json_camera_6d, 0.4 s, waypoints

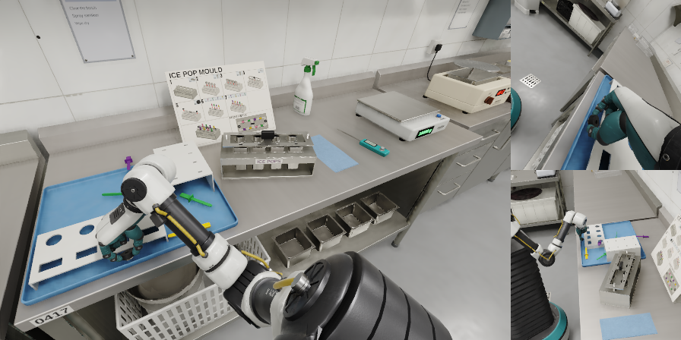R -301 197 581, -5 79 62, -86 27 -42, 10, tips 15 29 124, 16 65 125, 7 45 62, -10 43 56, -22 42 51. Base. Head -57 38. Camera 1470, 3 -78 -63
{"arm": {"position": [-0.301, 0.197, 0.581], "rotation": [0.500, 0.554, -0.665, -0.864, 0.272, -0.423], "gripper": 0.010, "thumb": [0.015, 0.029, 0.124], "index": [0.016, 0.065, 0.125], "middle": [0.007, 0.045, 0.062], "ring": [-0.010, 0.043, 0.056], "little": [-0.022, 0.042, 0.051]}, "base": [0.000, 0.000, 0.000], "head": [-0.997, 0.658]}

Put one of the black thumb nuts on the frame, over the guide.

{"arm": {"position": [-0.299, 0.183, 0.565], "rotation": [0.489, 0.678, -0.549, -0.863, 0.282, -0.420], "gripper": 0.000, "thumb": [0.016, 0.037, 0.122], "index": [0.017, 0.057, 0.123], "middle": [0.007, 0.045, 0.063], "ring": [-0.010, 0.043, 0.056], "little": [-0.021, 0.041, 0.051]}, "base": [0.000, 0.000, 0.000], "head": [-0.996, 0.658]}
